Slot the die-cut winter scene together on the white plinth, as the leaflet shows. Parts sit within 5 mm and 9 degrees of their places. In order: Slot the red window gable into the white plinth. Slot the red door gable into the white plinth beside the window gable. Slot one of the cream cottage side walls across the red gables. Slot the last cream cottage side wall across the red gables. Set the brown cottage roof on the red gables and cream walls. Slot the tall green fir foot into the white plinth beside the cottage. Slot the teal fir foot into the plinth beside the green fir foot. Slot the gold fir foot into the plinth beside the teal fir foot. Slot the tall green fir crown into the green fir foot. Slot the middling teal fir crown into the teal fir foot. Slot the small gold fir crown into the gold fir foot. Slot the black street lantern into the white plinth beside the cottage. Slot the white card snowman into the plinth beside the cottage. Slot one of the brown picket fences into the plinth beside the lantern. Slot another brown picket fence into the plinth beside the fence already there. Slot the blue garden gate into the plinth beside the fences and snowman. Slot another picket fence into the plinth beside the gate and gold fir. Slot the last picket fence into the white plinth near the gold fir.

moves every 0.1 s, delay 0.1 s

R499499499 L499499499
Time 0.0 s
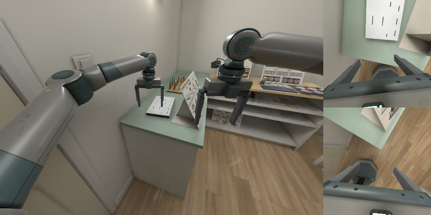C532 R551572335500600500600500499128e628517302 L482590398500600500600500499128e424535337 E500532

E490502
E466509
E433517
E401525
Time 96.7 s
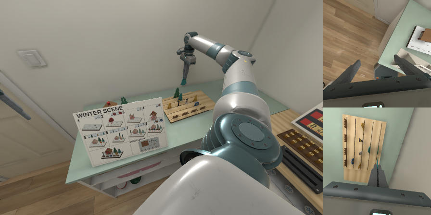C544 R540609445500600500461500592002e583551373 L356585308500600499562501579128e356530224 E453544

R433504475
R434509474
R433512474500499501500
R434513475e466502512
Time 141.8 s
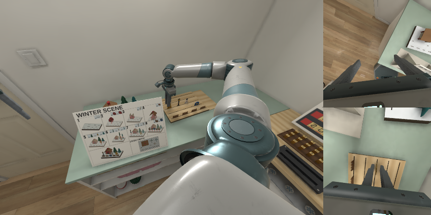C544 R511646405500600500463500593022e587560371 L357584308500600499562501579128e356530224 E453544

hold
R500502499
hold
R500499499500500500478
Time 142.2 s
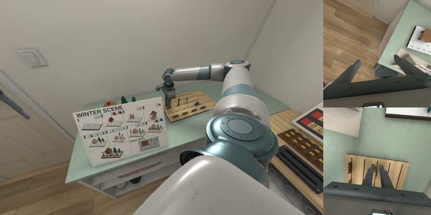C544 R511650405500600500463500593022e587561371 L357584308500600499562501579128e356530224 E453544

hold
hold
hold
hold
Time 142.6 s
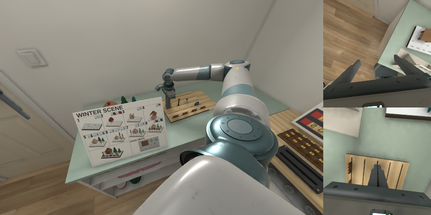C544 R511650405500600500463500593002e587561371 L357584308500600499562501579128e356530224 E453544

hold
R499496499
R499488499
R498480499500503500500
R492473499501509500500
R484471498500516500500
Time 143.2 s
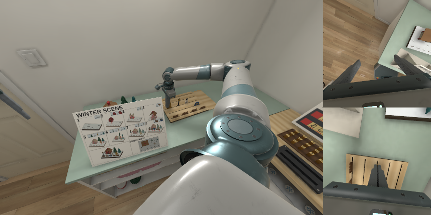C544 R511646405500600500464500593002e587560371 L357584308500600499562501579128e356530224 E453544

R475472496500520500500e479494511
R469475496500522500500
R465478496500523500500
R464481496500523500500
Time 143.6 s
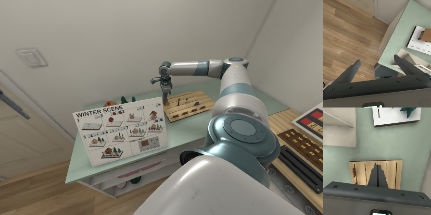C544 R502637404500600500486500599002e581558374 L356584308500600499562501579128e356530224 E453544

R463483496500523500500
R462484496500523500500
R461485496500523500500
R461486496500523500500
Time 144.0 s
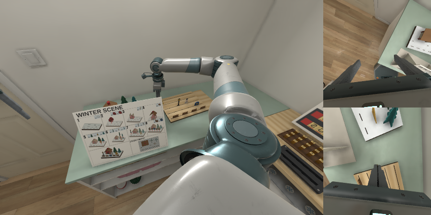C544 R490632403500600500513500599002e570558378 L357584308500600499562501579128e357529224 E453544

R461487496500523500500
R461487496500523500500
R461487496500523500500
R460487496500523500500
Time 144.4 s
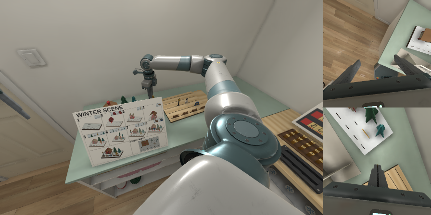C544 R477628402500600500539500592002e558558382 L357584308500600499562501579128e357529224 E453544

R460488496501524500500e460495506 Le501500503
R460489496501524500500
R461489495501523501500
R461489496500523501500
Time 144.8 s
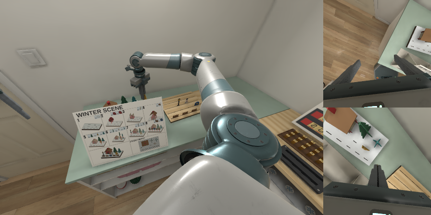C544 R464625402500600500562500578002e546556383 L357584308500600499562501579128e357529224 E453544

R460491496500523501500
R460493496500523500500
R463497496501522500500
R468501496501519500500
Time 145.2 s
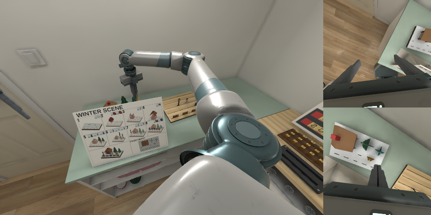C544 R451622401500600500581500559002e533556384 L357584308500600499562501579128e357529224 E453544

R478506497501514500500
R488510498500509501500
R495509498
hold
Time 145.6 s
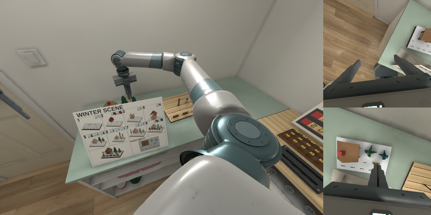C544 R444625400500600500589500546002e528557383 L357584308500600499562501579128e357529224 E453544

hold
hold
hold
hold
hold
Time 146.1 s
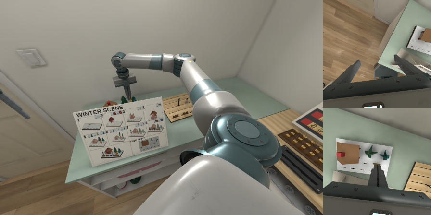C544 R443626400499600500589501545002e528558383 L357584308500600499562501579128e357529224 E453544

hold
R501502499500500499500
R501504500
R501508499501500499500
R500510499e495503499
R500513499e494504499 Le500505503
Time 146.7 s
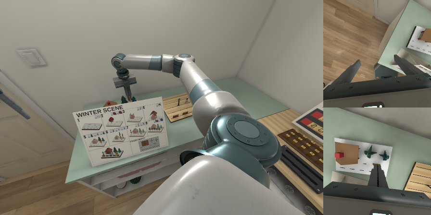C544 R444628400500600500589499545002e527559383 L357584308500600499562501579128e357529224 E453544

R500515499
R501517499
R500517499500500500500
R501515499
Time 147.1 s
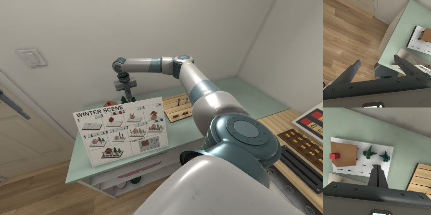C544 R444634400501600501589499545002e527561383 L357584308500600499562501579128e357530224 E453544

R501512498
R500508498
hold
R500500499
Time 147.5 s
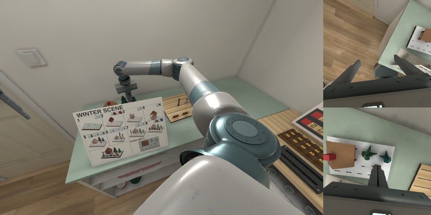C544 R443638400501600500589499545002e527562383 L357584308500600499562501579128e357530224 E453544

hold
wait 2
R500502499
R500507499
R500515499
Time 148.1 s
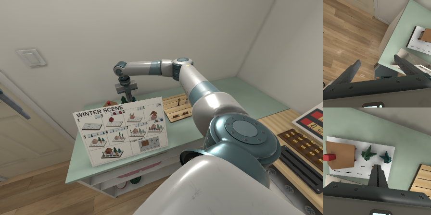C544 R443638400501600500589499545002e526563383 L357584308500600499562501579128e357530224 E453544

R501519499
R501518498
R500512498500500500520
hold
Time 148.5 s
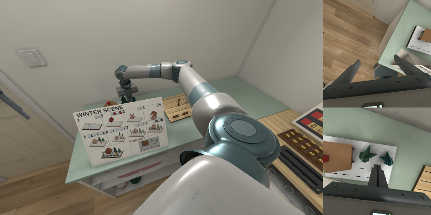C544 R444644400501600500589499545007e526566382 L357584308500600499562501579128e357530224 E453544

hold
hold
R501499499
hold
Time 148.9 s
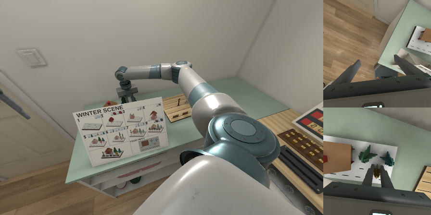C544 R444645400501600500589499545022e526566383 L357584308500600499562501579128e357530224 E453544

hold
R500498499
R500495499
R500486499
R500475499
R501462499e498480502
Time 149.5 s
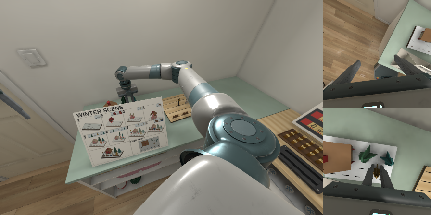C544 R444643400501600500589499545022e526565383 L357584308500600499562501579128e357530224 E453544

R503453499500498500500 Le501500502
R512454500500492500500
R523462502500486500500
R537475504500481500500
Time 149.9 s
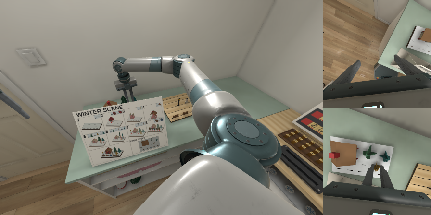C544 R445629401501600501587499549022e530556384 L357583308500600499562500579128e357529224 E453544

R545484506500478500500
R550491507500477500500
R552495507500476500500
R552498506500476499500
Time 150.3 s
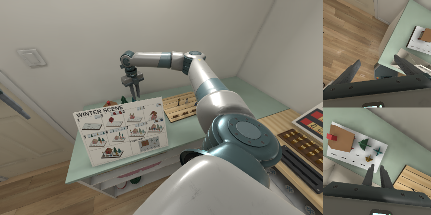C544 R460624403500600501572499569022e545555383 L357584308500600499562501579128e357530224 E453544

R552500506499476499500
R552501506499477499500
R553501506499477500500
R553501506500477500500
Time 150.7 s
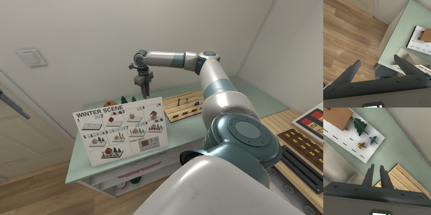C544 R477624405500600500551500586022e561556381 L357584308500600499562501579128e357530224 E453544

R553501507500477500500
R552501507500477500500
R552501507500476499500
R551501506500476499500
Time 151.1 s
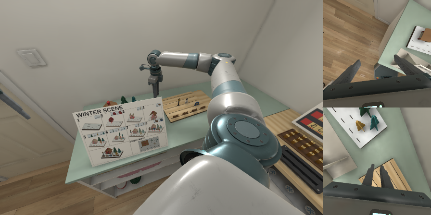C544 R494625408499600500526500597022e576556376 L357584308500600499562501579128e356530224 E453544

R552502506500476499500
R552502506500477500500
R552503506500477500500
R552504506500477500500
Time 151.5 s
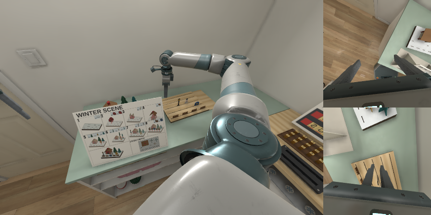C544 R511626411500600500499500600022e589556370 L357584308500600499562501579128e356530224 E453544

R551505506500477500500
R548507506500478500500
R542509505500480500500
R530512503500485499500
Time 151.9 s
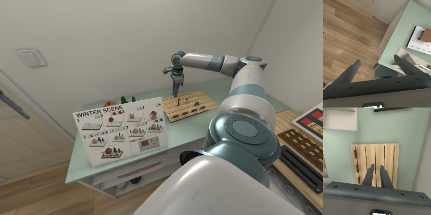C544 R528628413499600500473500596022e599555364 L356584308500600499562501579128e356530224 E453544

R518514502501490499500
R508510500
hold
hold
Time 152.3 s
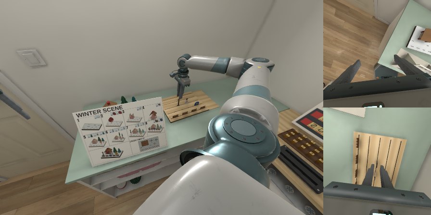C544 R534633414500600500462500593022e601555362 L356584308500600499562501579128e356530224 E453544

R501499499500500500500
hold
hold
hold
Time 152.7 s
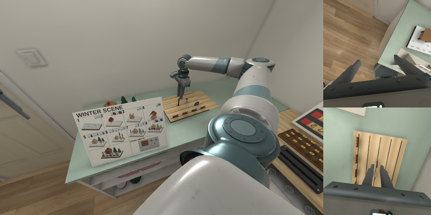C544 R534633414500600500462500593022e601555362 L356584308500600499562501579128e356530224 E453544

hold
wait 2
R499504498
R499511498
R499517498
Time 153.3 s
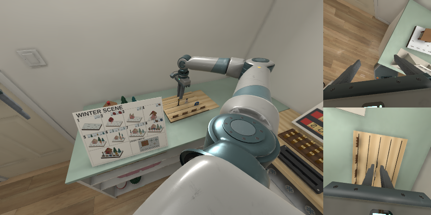C544 R534634414500600500462500593022e601556362 L356584308500600499562501579128e356530224 E453544

R499520498
R500516498
R500511498
hold
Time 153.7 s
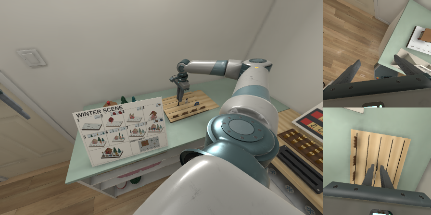C544 R534640414500600500462500593022e600556363 L356584308500600499562501579128e356530224 E453544

hold
hold
R500499499500500500478
hold
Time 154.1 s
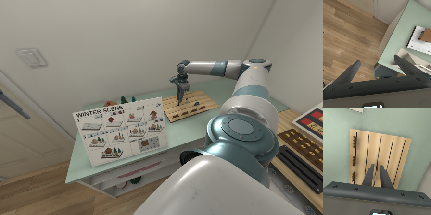C544 R534641414500600500462500593008e600556363 L356584308500600499562501579128e356530224 E453544

hold
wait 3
R500496499
R500488498
R498480498
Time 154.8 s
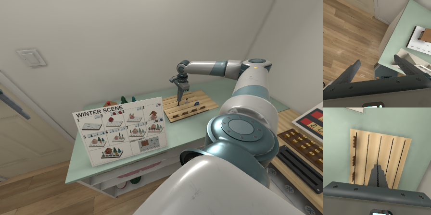C544 R534640414500600500462500593002e600556363 L356584308500600499562501579128e356530224 E453544

R486474494
R472473489
R455477484500499500500
R444483481e466499522 Le501500503
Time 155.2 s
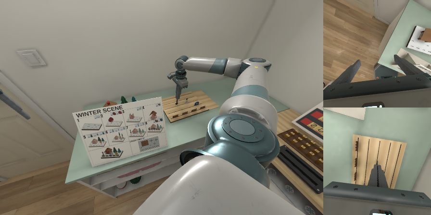C544 R526632411500600500462500593002e597556365 L356584308500600499562501579128e356530224 E453544

R437488479
R436491478500499500500
R436492477
R435493477500499501500
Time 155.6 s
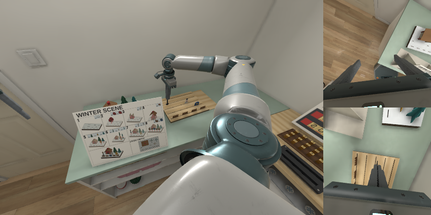C544 R506629405500600500461500592002e584556373 L357584308500600499562501579128e357529224 E453544

R434493477
R435494477500499501500
R435494477500499500500e442500518
R435493477500498500500e439499516
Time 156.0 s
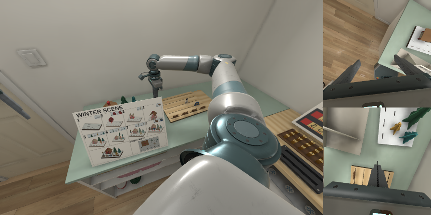C544 R484628398500600500460500592002e567557379 L357584308500600499562501579128e357529224 E453544

R434493477e436498514
R435493477e437499510
R435493477500499501500e437500507
R435493478500499501500e436500504
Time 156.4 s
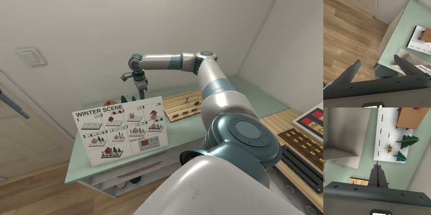C544 R462625391500600500459500591002e547556383 L357583308500600499562501579128e357529224 E453544

R435495477e433499501
R435495477
R435495477501499501500
R435496477
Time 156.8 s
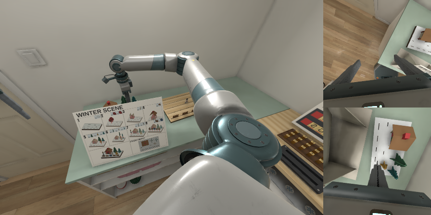C544 R441624384500600499458501591002e526555383 L357584308500600499562501579128e357529224 E453544

R435498477501498501500
R435500477
R435504478
R437508478500499500500e434504476
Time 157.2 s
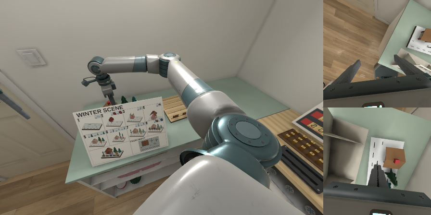C544 R419624377500600500456500590002e504556379 L357583308500600499562501579128e357529224 E453544

R443514480e440505475
R452520483e449510475
R468523489501499501500
R484522494
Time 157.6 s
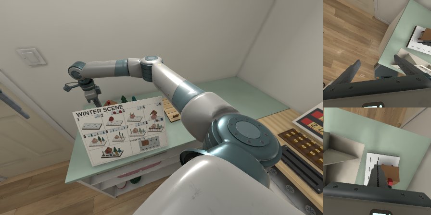C544 R402630371501600499456501590002e487559371 L357584308500600499562500579128e357529224 E453544

R495516497
hold
hold
hold
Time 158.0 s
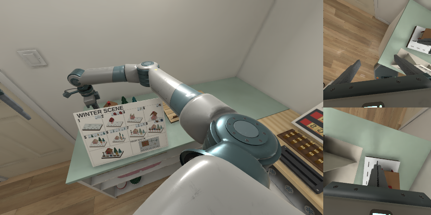C544 R400635371500600500455500589002e486562370 L357584308500600499562500579128e357530224 E453544

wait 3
R502499500
hold
R502499500
hold
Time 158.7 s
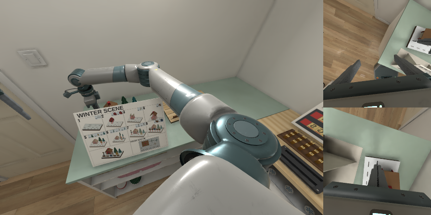C544 R400635371500600500455500589002e486562370 L357584308500600499562500579128e357530224 E453544

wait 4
R501500500
R502502501
R502504501
R502505500
R501506500
